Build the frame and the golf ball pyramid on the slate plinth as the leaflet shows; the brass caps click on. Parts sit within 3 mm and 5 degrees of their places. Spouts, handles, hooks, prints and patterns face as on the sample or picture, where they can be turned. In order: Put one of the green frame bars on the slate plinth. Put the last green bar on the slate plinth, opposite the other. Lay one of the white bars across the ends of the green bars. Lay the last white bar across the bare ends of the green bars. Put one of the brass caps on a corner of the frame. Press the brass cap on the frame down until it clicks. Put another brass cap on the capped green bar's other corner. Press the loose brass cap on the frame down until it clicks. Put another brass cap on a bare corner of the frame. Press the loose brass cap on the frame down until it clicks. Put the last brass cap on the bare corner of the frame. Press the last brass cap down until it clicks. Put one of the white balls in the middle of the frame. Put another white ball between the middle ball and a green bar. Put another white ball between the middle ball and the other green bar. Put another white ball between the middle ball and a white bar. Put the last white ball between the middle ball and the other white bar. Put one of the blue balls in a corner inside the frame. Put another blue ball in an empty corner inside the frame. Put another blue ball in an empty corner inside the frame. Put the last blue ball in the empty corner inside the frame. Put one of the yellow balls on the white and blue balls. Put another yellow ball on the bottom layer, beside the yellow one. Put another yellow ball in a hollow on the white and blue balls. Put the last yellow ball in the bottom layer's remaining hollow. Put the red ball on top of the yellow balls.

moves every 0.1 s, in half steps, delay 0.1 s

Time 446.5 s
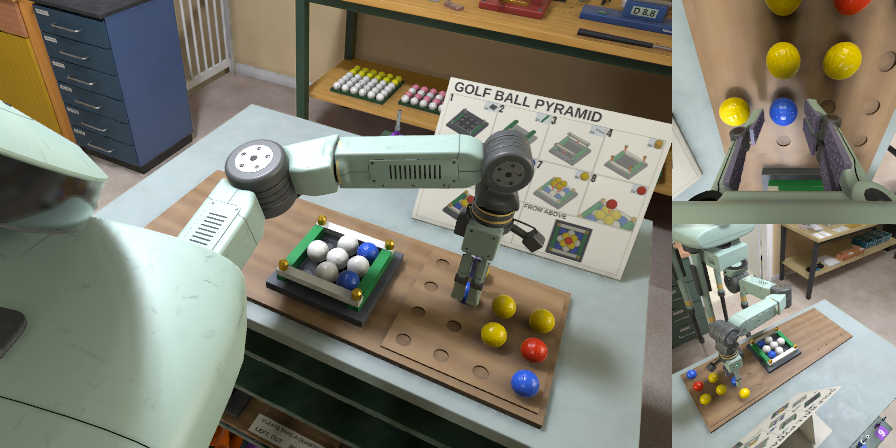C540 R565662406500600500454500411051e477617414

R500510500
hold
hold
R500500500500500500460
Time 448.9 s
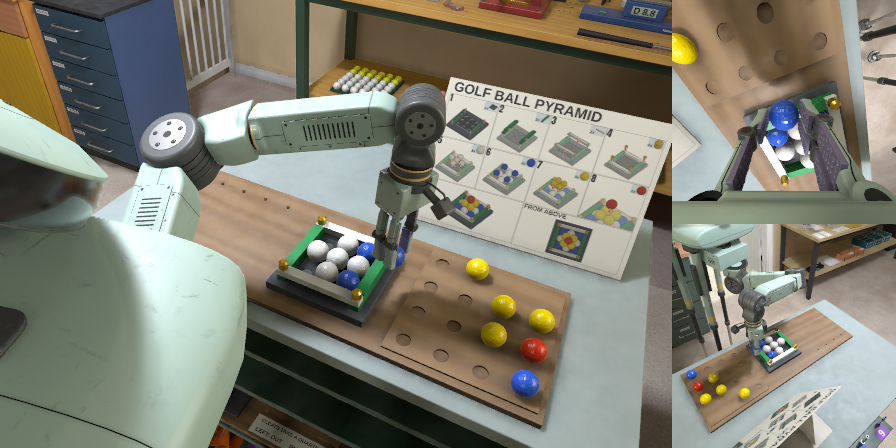C540 R528647412496600497423495437038e446609419

R400490516496538508500e416484486
R411496514497538507500e425486485
R424500512497534507500e440502489
R434508513496528505500e445498486
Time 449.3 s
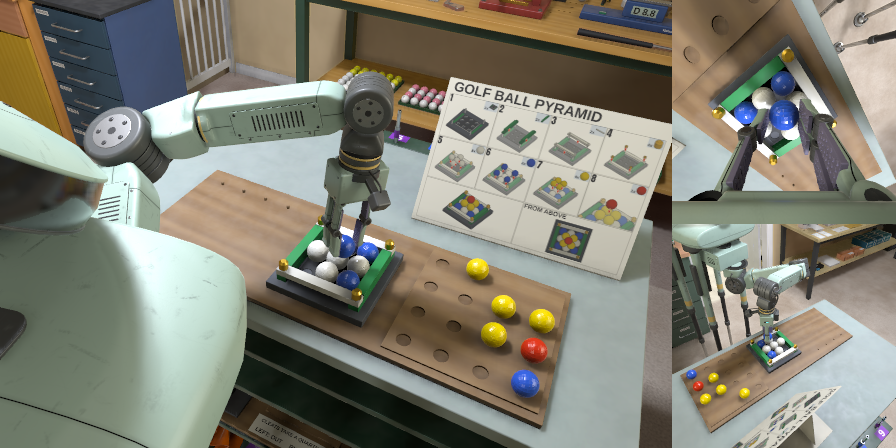C540 R508646415491600497409490460038e428607416

R440522511498516504500e443490480
R443532509e443500483
R463534505
R485528503
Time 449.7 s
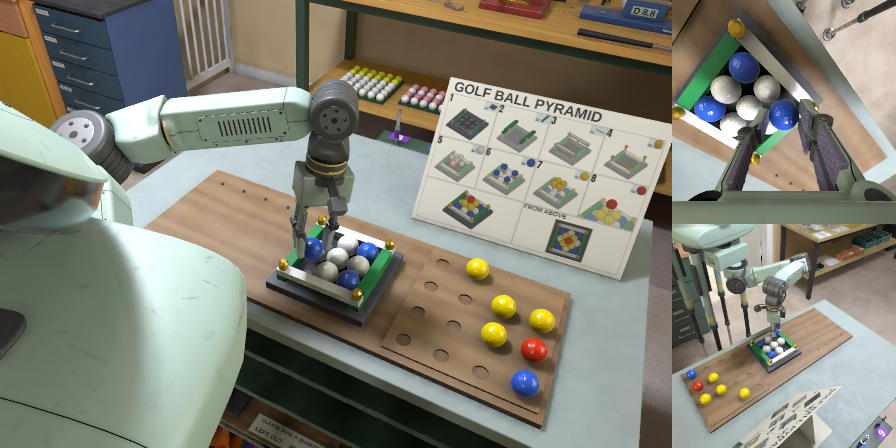C540 R495651417489599496405488470038e415606413

R498516501
R500506500
R500502500
hold
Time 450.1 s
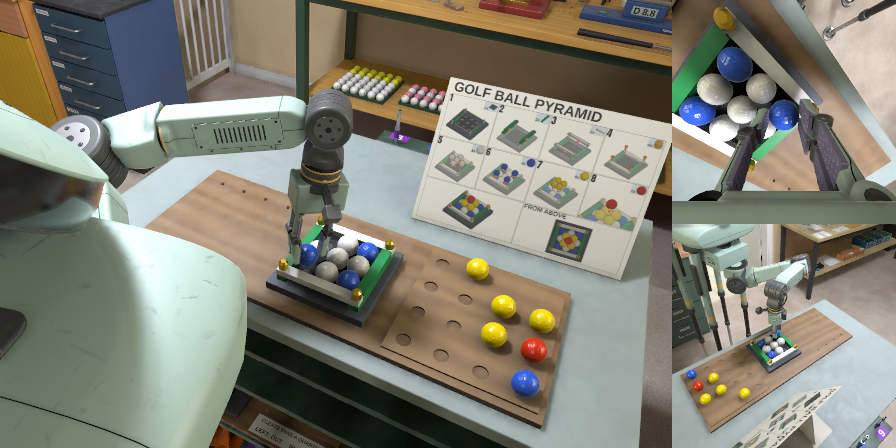C540 R494654417488599496405488470038e413609413

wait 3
R500506500
R501514497
R501520497
R500522500
